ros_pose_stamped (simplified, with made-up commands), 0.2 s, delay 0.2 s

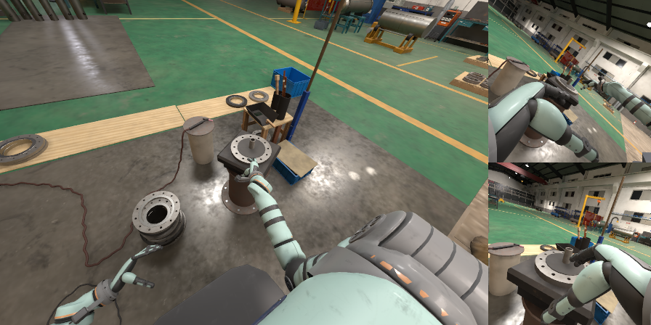R 530 -345 720, 62 10 -78, 53 -79 32, 81, tips 13 -10 103, 18 89 104, 3 90 105. L 333 106 717, -44 -90 -6, -90 44 -4, 81, tips 13 10 103, 18 -89 104, 3 -89 105. Camera 149 -43 1335, 51 -39 -76, -52 -85 9
right_pose: {position: {x: 0.5295, y: -0.3453, z: 0.7199}, orientation: {x: 0.887, y: 0.320, z: 0.327, w: 0.060}}
right_gripper: {position: 0.0806}
right_thumb: {thumb_x: 0.0127, thumb_y: -0.0104, thumb_z: 0.1033}
right_index: {index_x: 0.0178, index_y: 0.0890, index_z: 0.1043}
right_middle: {middle_x: 0.0034, middle_y: 0.0896, middle_z: 0.1053}
left_pose: {position: {x: 0.3334, y: 0.1064, z: 0.7173}, orientation: {x: 0.372, y: -0.625, z: 0.377, w: 0.574}}
left_gripper: {position: 0.0806}
left_thumb: {thumb_x: 0.0127, thumb_y: 0.0102, thumb_z: 0.1033}
left_index: {index_x: 0.0178, index_y: -0.0890, index_z: 0.1043}
left_middle: {middle_x: 0.0034, middle_y: -0.0895, middle_z: 0.1053}

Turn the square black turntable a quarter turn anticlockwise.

right_pose: {position: {x: 0.5293, y: -0.3447, z: 0.6724}, orientation: {x: 0.888, y: 0.320, z: 0.324, w: 0.056}}
right_thumb: {thumb_x: 0.0126, thumb_y: -0.0103, thumb_z: 0.1033}
left_pose: {position: {x: 0.3337, y: 0.1066, z: 0.6708}, orientation: {x: 0.375, y: -0.622, z: 0.374, w: 0.576}}
